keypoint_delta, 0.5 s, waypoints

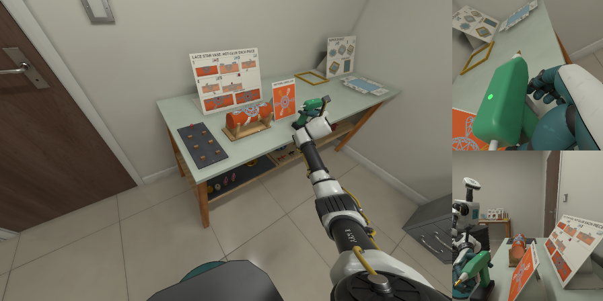R 442 405 659, -20 35 92, 98 4 20, 74, tips 15 2 124, 21 91 126, 4 91 125, -13 92 121, -28 93 108. Base. Camera 502, 5 74 67, 100 -6 0

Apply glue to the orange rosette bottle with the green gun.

R500500500514499503486498497t500508500i500493500m500491500r500489500l500486501 B500500500
